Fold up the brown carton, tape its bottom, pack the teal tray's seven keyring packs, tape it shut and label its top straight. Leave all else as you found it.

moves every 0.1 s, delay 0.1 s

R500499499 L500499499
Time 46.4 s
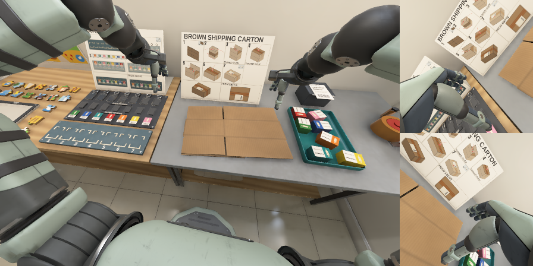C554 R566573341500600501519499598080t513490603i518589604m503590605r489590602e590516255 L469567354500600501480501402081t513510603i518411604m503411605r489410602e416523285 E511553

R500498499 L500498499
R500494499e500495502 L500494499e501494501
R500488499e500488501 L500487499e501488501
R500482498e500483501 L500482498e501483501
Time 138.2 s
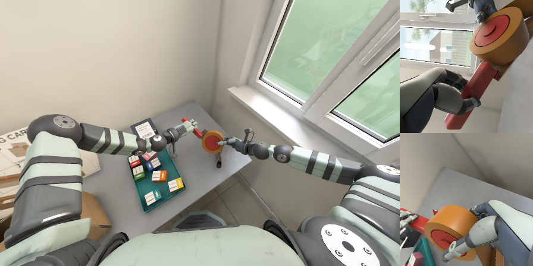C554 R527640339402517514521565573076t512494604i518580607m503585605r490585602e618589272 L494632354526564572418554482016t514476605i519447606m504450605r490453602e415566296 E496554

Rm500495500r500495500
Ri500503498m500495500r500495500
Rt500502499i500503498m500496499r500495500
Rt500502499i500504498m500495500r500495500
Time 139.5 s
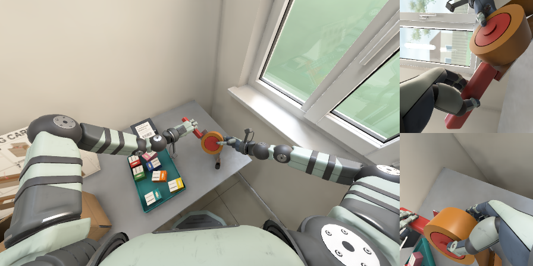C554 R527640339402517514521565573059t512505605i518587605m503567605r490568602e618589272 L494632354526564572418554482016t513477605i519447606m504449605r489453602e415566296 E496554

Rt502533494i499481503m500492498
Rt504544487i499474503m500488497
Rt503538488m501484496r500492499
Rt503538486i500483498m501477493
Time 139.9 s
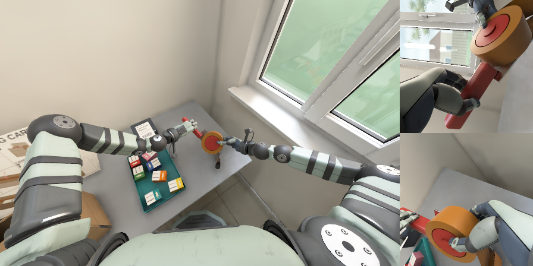C554 R527639339402516513521565573045t514513604i517572608m503570606r489574602e618589272 L493632354526565572418554481016t513477605i519447606m504449606r489453603e415566296 E496554

hold
Ri500486497r501490499
Rt502539485i500487498
L499499498t499470488i498521491m500509496r502508497
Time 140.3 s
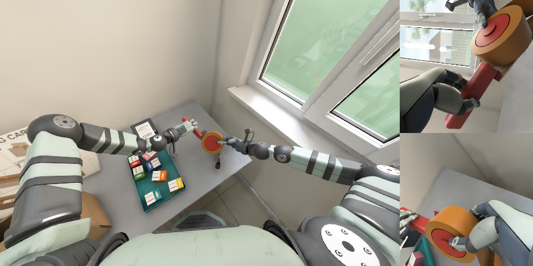C554 R527640339402517513521564574044t514512605i517569607m503569606r490572602e618589272 L494632354526564572418554481016t513477605i518447606m504449606r489452603e415566296 E496554

Lt498489497i499508498m500503499r501503499
Lt500501500i501500500m500499500r499500500
Li501499500r499499500
Lt499500500m500499500
Lt499500500i500499500m500499500r500498500
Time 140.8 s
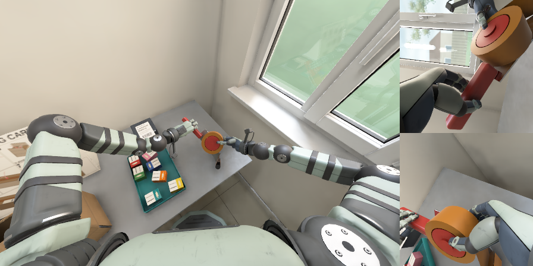C554 R527640339402517513521565573044t514513604i517569607m503569606r489572602e618589272 L494632354526564572418554482021t514480605i519445606m504448606r489451603e415566296 E496554

Lt499501499i500497499m500497499r500497500
Lt499504499i499494499m500493499r500492499
Lt499506499i499492499m500491499r501489499
Rt500538486m501477493 Lt499507500i499491500m499489500r501487499
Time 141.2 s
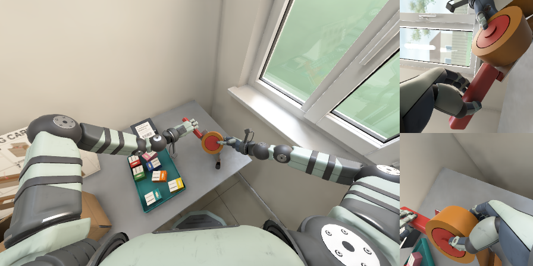C554 R527640339402517514522565573044t514513604i517570607m503570606r489572602e618589272 L493632354526564572418554482030t513483604i518440605m504442605r489444602e415566296 E496554

Lt500508500i500490500m499489500r501487500
Lt500508500i500490500m499489500r500488500
Lt500506500i500494500m500493500
hold
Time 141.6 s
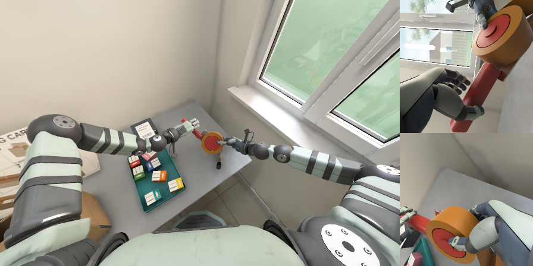C554 R527640339402517514522565573044t514513604i517570607m502569606r489571602e618589272 L493632354526564572418554482049t513491604i518429605m503430605r490430602e415566296 E496554

hold
Lr500499500
Rt499538486
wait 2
R500497500500499501500 L496488488500500501500t500503500i500497500m500497500r500497500
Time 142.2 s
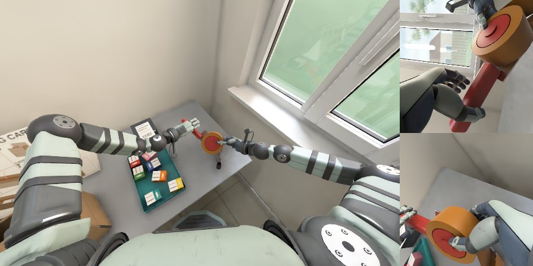C554 R527640339402517514522565573044t513513604i517570607m502569606r489572602e618589272 L493632354526564572418554482053t512494604i518428605m504428605r489428602e415566296 E496554

R500494502499497502500 L492476479499500502500t500506500i500493500m500493500r500493500
R500490504497495503500 L491471481498500504500t500510500i500491500m500490500r500490500
R500486506495492504500 L492472488497500506500i500492500m500492500r500492500
R501482510493488506500 L495472497495500509500
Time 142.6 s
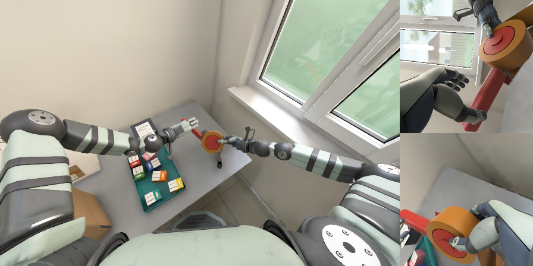C554 R527638340402515509517567573044t513513604i517570607m502569606r489572602e618588273 L491624348524566571416551481065t512499604i518422605m504422605r489421602e411557292 E496554

R502481512492487507500t499538486 L496474502494500510500t500502500
R502486508495492505500 L497484502
L498494499499500502500
hold
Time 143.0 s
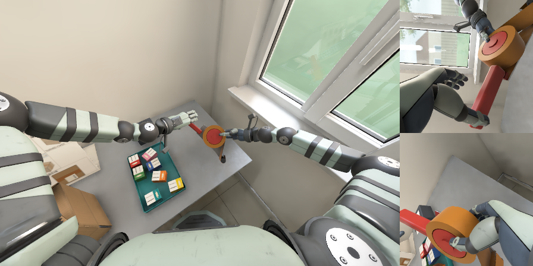C554 R527631344401507492500574567044t513513604i517570607m502570606r489572602e616585277 L489614348516573567411540478075t512504604i518417605m503417605r489417602e412541287 E496554

R499498498500500501500
hold
hold
hold
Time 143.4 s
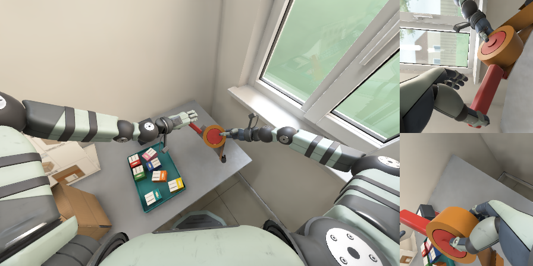C554 R528631344401507492499574567044t512513604i517570607m502570606r489572602e616585277 L489614348516573567411539478075t512504604i518417605m503417605r489417602e413541286 E496554

hold
L500507505498500500500
L501515511496499500500
L502518514496499500500
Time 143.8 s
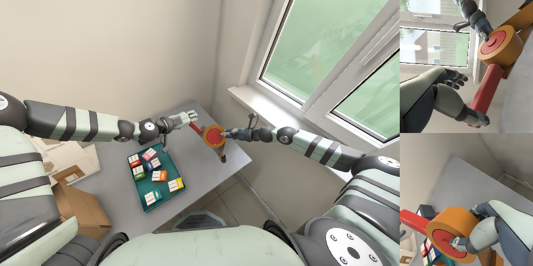C554 R528631344401507492500574567044t512513604i517570607m502570606r489572602e616585277 L489615349516574566410539478075t512504604i518417605m503417605r489417602e413541287 E496554

L502517514497499500500
L502517514
L503517513
L503517512
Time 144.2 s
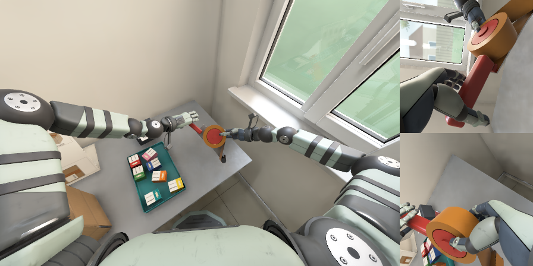C554 R528631344401507492500574567044t512513604i517570607m502570606r489572602e616585277 L490624355515577562411537475075t512504604i518417605m503417605r489417602e418547292 E496554

L502516512
L501510507
hold
Rt498538486m502476492
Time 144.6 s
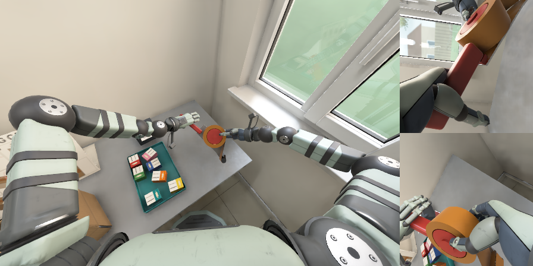C554 R528631344401507492500575567044t513513604i517570607m502570606r489572602e616585277 L491630360515577562411537475075t512504604i518417605m503417605r489417602e421553296 E496554

hold
Lt510493500i500505500m500506500r500506500
Lt520486499i500514501m500516500r500518501
Lt519488499i500518501m499512502r498516501
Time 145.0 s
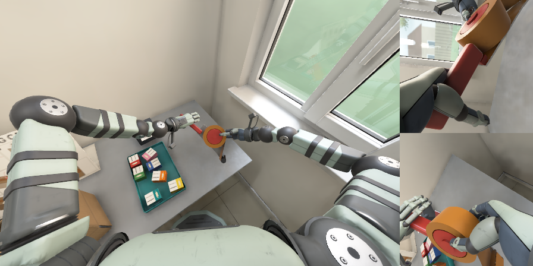C554 R528631344401507492500574567044t511513604i517570607m503570606r489572602e616585277 L491630360515577562411538475072t514503605i518418605m504418605r489418602e421553296 E496554

Lt516492498i502510502m499517497r498517499
Lt513497497i501509501m500517496r500517497
Lt512498497i500510501m501517495r501516496
Lt512499496i499512500m501515493r502516494
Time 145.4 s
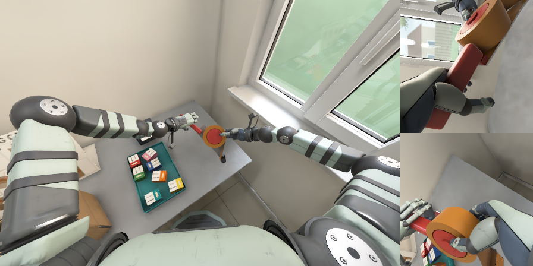C554 R528631344401507492500575567044t511513604i517570607m503570606r489572602e616585277 L491630360515577562411538475039t539491602i519435607m503442603r488443601e421553296 E496554

Lt512499496i499512499m501515492r502515493
Lt512499495i499515497m501514491r502514492
Rt501538486 Lt512499494i499516495m500512490r502513491
Lt511498494i499516494m500511489r502512490
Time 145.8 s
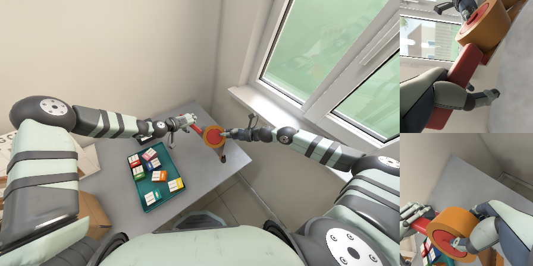C554 R528631344401507492500575567044t511513604i517570607m503570606r489572602e616585277 L491630360515577562411538475023t552490598i518449607m504459595r490460594e421553296 E496554

Lt511498493i499514493m500510488r502511489
Lt510497493i499507497m500509488r501510488
Lt510497493i499496503m501507488r501508488
Lt509497493i500487506m501505489r501506488
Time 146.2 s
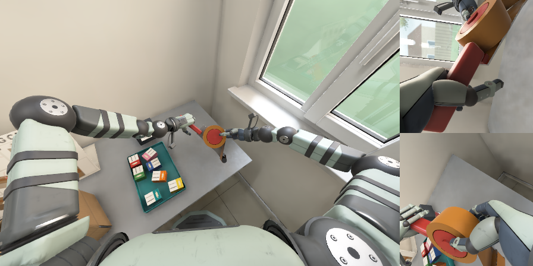C554 R528631344401507492500575567044t512513604i517570607m503570606r489572602e616585277 L491630360515577562411538475006t566487590i517466600m504472580r493474581e421553296 E496554

Lt509497493i497483506m500502491r501503491
Lt507497493i499486503m500502490r500501492
Lt506497493i501497500m500502489r500501492
Li502504499m500503488r500502490
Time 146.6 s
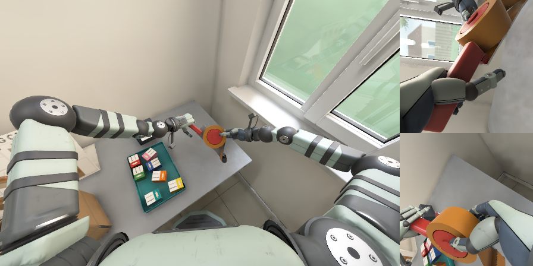C554 R528631344401507492499574567044t512513604i517570607m503570606r489573602e616585277 L492630360515577562411538475008t578483580i515448607m505476571r493479569e421553296 E496554

Lt492498507i502502498m500503487r500502489
Lt478486517i500510496m500503487r500503489
Lt476475512i500510496r500502489
Lt473467500i499513493r500502489
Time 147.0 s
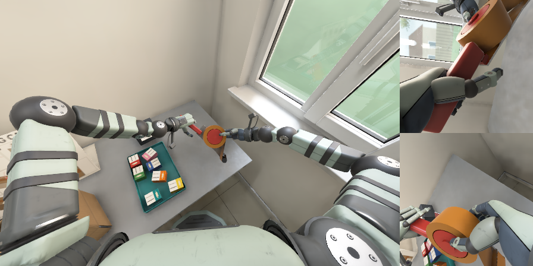C554 R528631344401506492499575567044t512513604i517570607m503570606r489573602e616585277 L492630360516577562411539476002t572479585i518453605m504477569r493480567e421553296 E496554

Lt476467492
Lt475471486i500506495
Lt477474482i500505495
R499499497500500500500 Lt481475482i499504495
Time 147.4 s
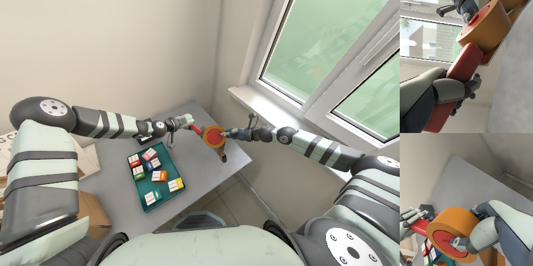C554 R528631344401506492499574567044t511513604i517570607m504570606r490573602e616585277 L492630360517577562411539476000t544450589i517466598m504477568r492481566e421553296 E496554

R499499497t502538486r499490500 Lt489476481i499505494m501502488
Lt494476479i500508492m501502487r501502488
hold
hold
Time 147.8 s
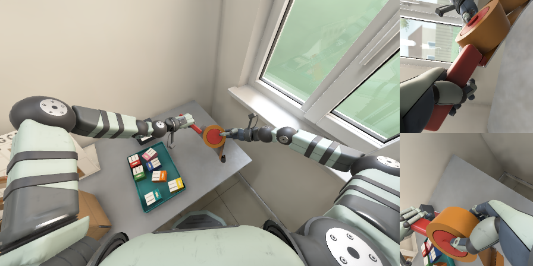C554 R527631344401506492499574567044t511513604i517570607m504570606r489573602e616586277 L492630360516577562411538476000t533448591i517470592m504477569r492480567e421553296 E496554

R500499497500500499500t501520496i500493500m500487497r500495500
Rt500499500i500499500m500499500r501500500
Ri500501500m500501500r500501500
Rt500499500
Rt500499500m500501500r499500500
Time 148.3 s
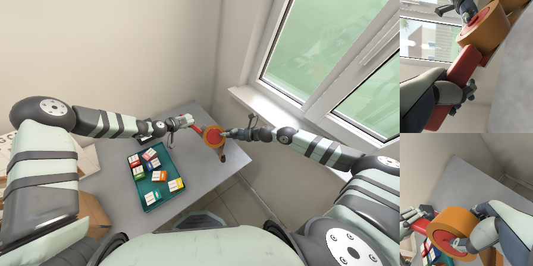C554 R528631344401507492499574567047t511512604i517572607m504572606r489576602e616585277 L492630360516577562411538476000t532448591i517470591m503477569r492480567e421553296 E496554

Ri500499501
Rt500495500i500503501m500503500r500503500
Rt501491499i500510498m500506499r500506500
Rt501486500i500513497m500510499r501508500
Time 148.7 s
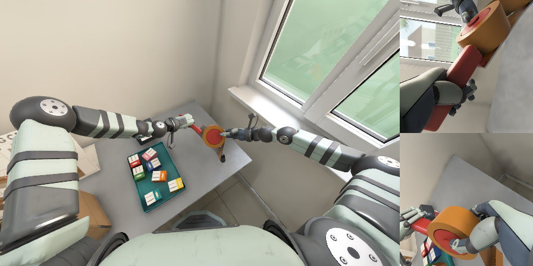C554 R528631344401507492499574567055t511509604i517578607m504576606r489580602e616585277 L492630360516577562410538476000t532449591i517470591m503477569r492480567e421553296 E496554

Rt501486500i500513496m500513498r501513499
Rt501489500i500510496m500513498r501510499
Rm500504500r500505500
Ri500502499m500498501r500498500
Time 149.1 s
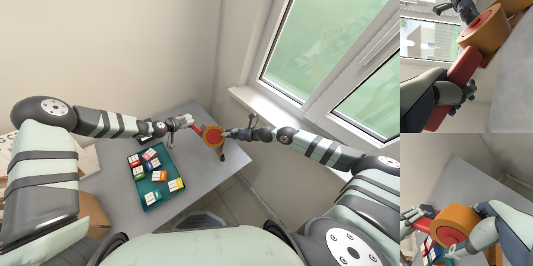C554 R528631344401507492499574567080t512495604i518593603m504589604r490593602e616585277 L491631360515577563410537476000t532449591i517470591m503477569r492480566e421553296 E496554

Ri500501499m500495501r500496501
Ri500500499r500496500
Ri500499500m500498500r500497500
R499499499r500497500
Ri500499500
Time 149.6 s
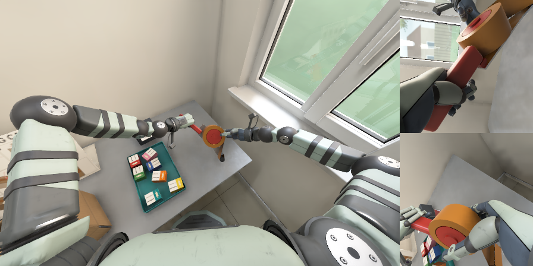C554 R528631344401507492499574567080t513492604i518591604m504586605r490588602e616585277 L491630360515576563410537476000t532449591i517470591m503477569r492480566e421553296 E496554

hold
R509497497 Lt503484487i500503498m501502492r501502493
R528495496
R538491488
R534487476i500502499 Lt499483488
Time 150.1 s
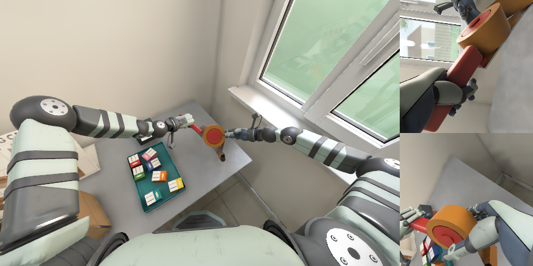C554 R533630343401507492500574567080t513492604i518588604m504587605r490587602e619584273 L491630360515576563410537476000t536450591i517470592m503477569r492480566e421553296 E496554

R525485468501499499500i500502499 L500496498
R518483466504498498500 L499492498t501490493i500501499m500501494r500501494
R513482472509495495500 L499486498
R510483483515492491500i500503499 L499478499
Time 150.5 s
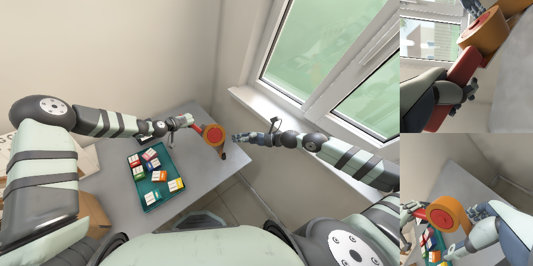C554 R545624331401509491500572569080t513492604i518586605m504586605r490587602e625578258 L491629361514576563410537475000t538451591i517470592m504477569r492481566e421552296 E496554

R508484493519489489500 L499470499498500498500t503488491e494484491
R507484499522487487500 L499466499
R507484500524487486500 L499465498t504488491
R507484500524487486500 L499465498499500498500
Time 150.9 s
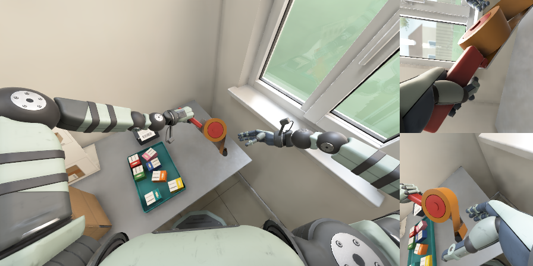C554 R550618327406528481498551586080t513492604i518588605m504586605r490587602e627576252 L491618361514577562410537475000t541451590i517470592m504478568r492481565e419544292 E496554

R506484499524487486500 L499465498
R506484499524487485500 L499465498499500498500r501501494
R506484500524487485500 L499465498
R506484499524487486500i500501500 L499465499
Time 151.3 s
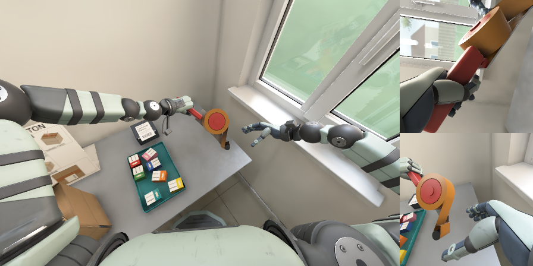C554 R554612327422559480486515598080t513492604i518588605m504586605r490587602e627574250 L491602361515577562411537475000t543451590i517470591m504478568r493482564e419533285 E496554

R506485499524487486500i500499500 L499465499
R506485499524487486500 L499465499
R505485498524487486500i500498501 L499465498e498488489
R505485498523487486500 L499465498e498489489
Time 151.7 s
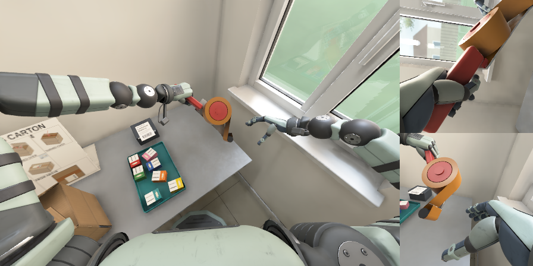C554 R557607328437577490470488595080t513492604i518587605m504586605r490587602e628573248 L491589361515577562411537475000t544450590i517470591m504478567r493482564e419527280 E496554

R505486498523487486500 L499465499e500490489
R506486497524487486500 L499465499e501491489
R506486497524487486500 L499465498
R506486498524487486500 L499465498
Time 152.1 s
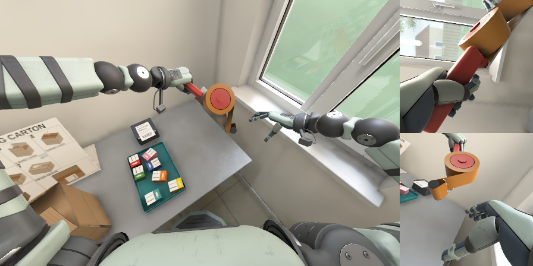C554 R561600328458590512445464575080t513492604i518586605m504586605r490587602e628573243 L491573361515577562410537475000t544450590i517470591m504478567r493482564e419521273 E496554

R504489498519490489500 L499473498
R501495498509495494500 L499486499
hold
hold
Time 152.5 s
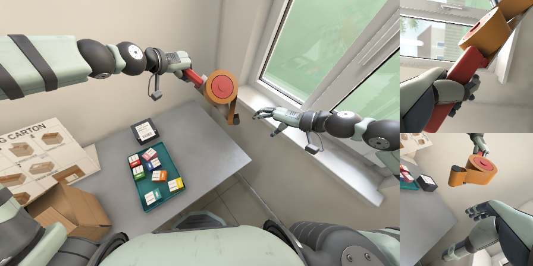C554 R563597328468591528432458559080t513492604i518586605m504586605r490587602e628573242 L491565361514577562410537475000t544450589i517470591m504478567r493482564e420519272 E496554

R499499499
Rt504502501i500502499
Rt527519501i501512495m500507499r499502500
Rt546543491i503520489m500520496r498512496
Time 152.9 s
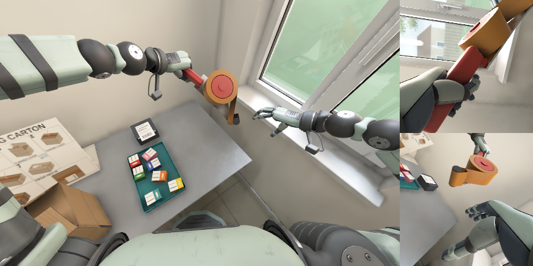C554 R563597328468591527431458559080t514493604i518586605m504586605r490587602e628573241 L491565361514577562410537475000t544450590i517470591m504479567r493482564e420519271 E496554

Rt544565474i504526483m500533488r497522490
Rt516573461i504523481m500530486r497528484 L498498498499500498500
Rt489558465i502516486m500519488r498518489
Ri501507492m500509492r499509493 L499498498
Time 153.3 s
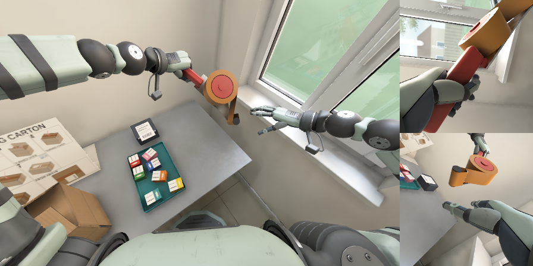C554 R563597328468591527431458560047t567554582i521611591m504618596r487609593e628573241 L491565361515577562411537475000t544450590i517470591m504479567r493482564e420519271 E496554

Rt490511494i500503496m500506494r499506494
Rt493504499i500502497
Rt497502499 B498502503
B493509511
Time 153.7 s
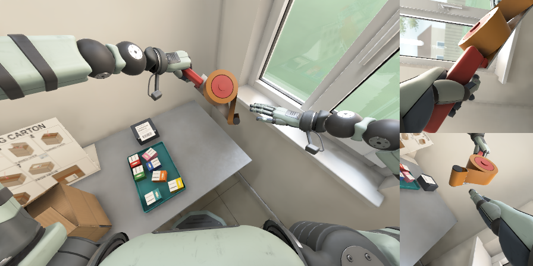C554 R563597328468591527431458559025t550586563i522619583m503628586r486621583e628573241 L491565361515577562411537475000t544450590i517470591m504479567r493482564e420519271 E496554

Rt499501500 B485518523
Rt501499500 B476526536
B469533546
Rt499500500 B463540554
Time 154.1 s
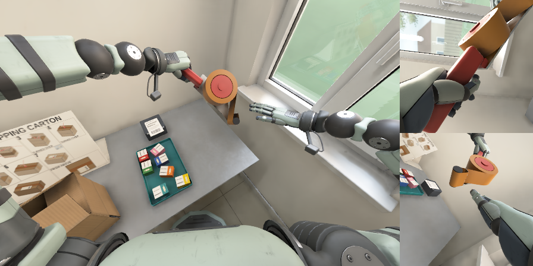C554 R562598327468591527432458560025t548587562i522620582m503629586r485622582e627573240 L490565360514577562410537475000t544450590i517470591m504479567r493482564e417519269 E496554

B459544560
B456546564
Rt498501500 B456546565
Rt499501500 B457545563
